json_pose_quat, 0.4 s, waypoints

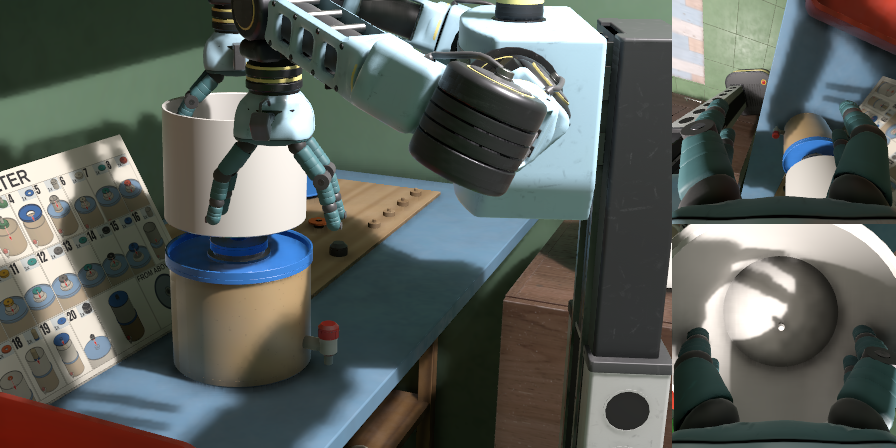R 413 40 324, 0 0 -100, -97 -25 0, 112, tips 18 -83 123, 19 77 125, -19 76 125, -19 -82 122. L 330 285 296, 0 0 -100, 100 -5 0, 112, tips 18 66 131, 19 -66 131, -19 -66 131, -19 66 131. Base. Camera 182 1366 640, 7 -95 -31, -100 -8 1
{"right": {"position": [0.413, 0.040, 0.324], "rotation": [0.000, 0.792, -0.611, 0.001], "gripper": 0.112, "thumb": [0.018, -0.083, 0.123], "index": [0.019, 0.077, 0.125], "middle": [-0.019, 0.076, 0.125], "ring": [-0.019, -0.082, 0.122]}, "left": {"position": [0.330, 0.285, 0.296], "rotation": [0.000, 0.726, 0.688, -0.003], "gripper": 0.112, "thumb": [0.018, 0.066, 0.131], "index": [0.019, -0.066, 0.131], "middle": [-0.019, -0.066, 0.131], "ring": [-0.019, 0.066, 0.131]}, "base": [0.000, 0.000, 0.000]}

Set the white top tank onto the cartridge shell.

{"right": {"position": [0.409, 0.041, 0.311], "rotation": [-0.001, 0.792, -0.611, 0.001], "thumb": [0.025, -0.114, 0.083], "index": [0.019, 0.118, 0.072], "middle": [-0.019, 0.118, 0.072], "ring": [-0.019, -0.118, 0.071]}, "left": {"position": [0.329, 0.285, 0.297], "rotation": [0.000, 0.726, 0.688, -0.002], "index": [0.019, -0.067, 0.131], "ring": [-0.019, 0.066, 0.132]}}
